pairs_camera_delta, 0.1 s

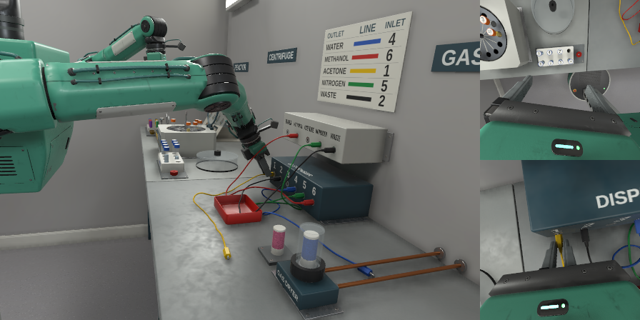R 92 41 1088, 42 83 37, 30 25 -92, 14. L -294 -266 1164, 5 96 26, 6 26 -96, 110. Base. Camera 360, 6 -97 -25

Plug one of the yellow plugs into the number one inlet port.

R: position x=+12 y=+0 z=+4 rotation rx=+0.3 ry=+0.2 rz=-0.5 grip=-14 | L: position x=+1 y=+1 z=+1 rotation rx=-0.1 ry=+0.0 rz=+0.1 | base forward=+0 left=+0 turn_left=+0.0
